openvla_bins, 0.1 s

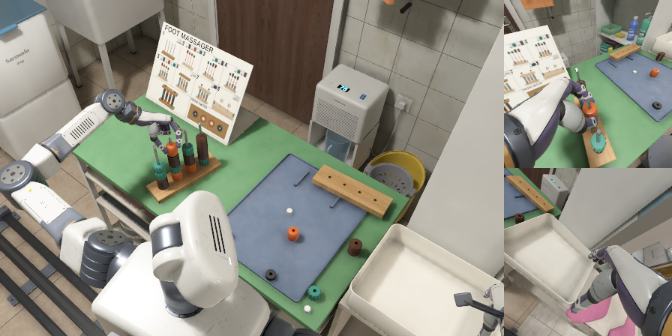R 482 311 938, 0 65 76, 48 -67 57, 96, tips 15 -12 123, 21 106 124, 4 106 125, -13 107 122, -28 104 102. L -245 -67 1384, 34 85 40, -78 50 -39, 27, tips 16 -24 124, 24 -64 125, 7 -68 126, -10 -43 56, -22 -41 51. Base. Camera 1186, 0 -65 -76

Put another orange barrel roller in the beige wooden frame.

128 128 128 128 128 128 255 128 128 128 128 128 128 128 128 128 128 128 128 128 128 128 128 128 128 128 128 128 76 128 129 128 128 126 128 128 126 128 128 128 128 128 128 128 128 128 128
